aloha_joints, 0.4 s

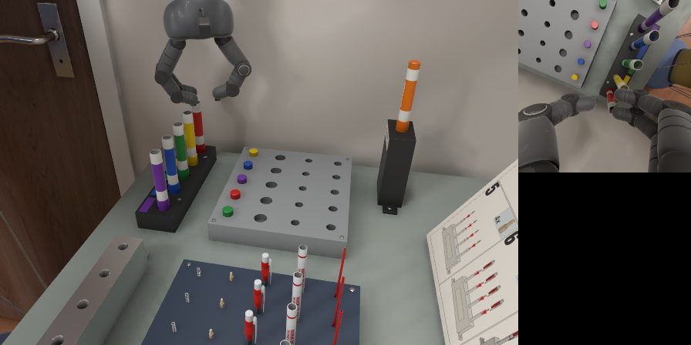R joints 118 10 -107 115 -68 20 10, 592 109 116, 0 -1 -100, -100 -9 0, 26, tips 0 -25 159, 15 24 160, -15 23 160. Torso joints 586. Camera 633 -598 418, 6 83 -55, 100 -8 -1
[2.063, 0.174, -1.869, 2.009, -1.191, 0.352, 0.167, 0.17, 0.000, -0.025, 0.159, 0.015, 0.024, 0.160, -0.015, 0.023, 0.160, 0.586]

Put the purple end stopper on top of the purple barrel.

[2.065, 0.261, -1.930, 2.002, -1.185, 0.339, 0.058, 0.17, 0.000, -0.025, 0.159, 0.015, 0.024, 0.160, -0.015, 0.024, 0.160, 0.586]
